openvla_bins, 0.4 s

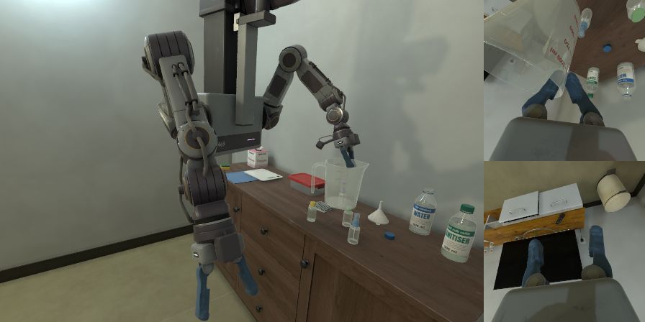R -21 211 370, 22 97 -14, 83 -11 55, 72. L 376 12 828, 18 96 -21, 74 1 68, 2. Base. Camera 1288, 4 -97 -25

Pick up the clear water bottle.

128 128 128 128 128 128 255 128 128 128 128 128 128 0 141 139 174
